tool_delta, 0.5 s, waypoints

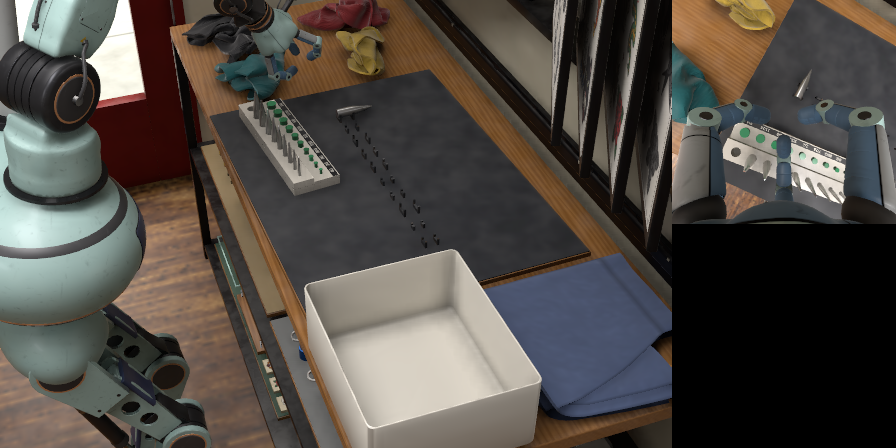R -103 990 1788, 45 81 38, 36 22 -91, 34, tips 0 -25 133, 22 12 132, -22 12 133. Base. Camera 1151, -2 62 78, 100 3 0

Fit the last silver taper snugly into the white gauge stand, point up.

R532524595506435493501i500500500m500500501 B500500500
